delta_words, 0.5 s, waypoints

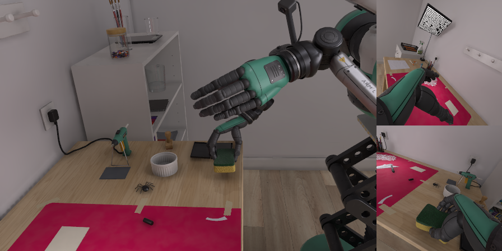R 72 529 919, -16 90 -41, -99 -14 7, 47, tips 16 14 125, 21 76 125, 4 75 126, -13 72 122, -28 72 109. L 28 200 592, -83 44 33, 43 14 89, 96, tips 15 12 123, 21 -106 124, 4 -106 125, -13 -107 122, -28 -104 102. Camera 1341, -3 41 91, 100 8 0

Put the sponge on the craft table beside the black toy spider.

R left 84 up 4 near 54 cw 11 close 15t499506500i500499500m500499500r500498500l500500500 L right 0
